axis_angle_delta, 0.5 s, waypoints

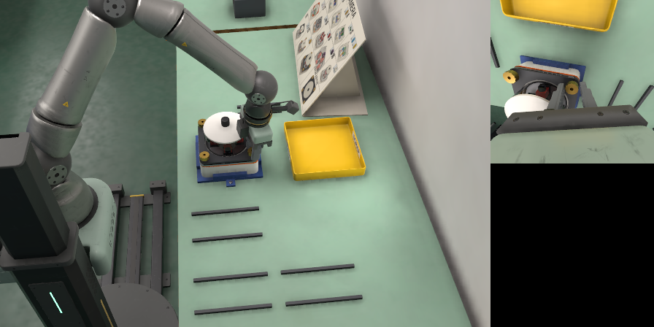R 170 -467 885, 9 9 -99, -97 -23 -11, 30. Base. Camera -815 -398 1912, 67 -3 -74, -8 -100 -3

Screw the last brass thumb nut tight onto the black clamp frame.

position: 0.1 0.1 0.0; rotation: -0.09 -0.09 0.99 65.8
base: 0.0 0.0 0.0
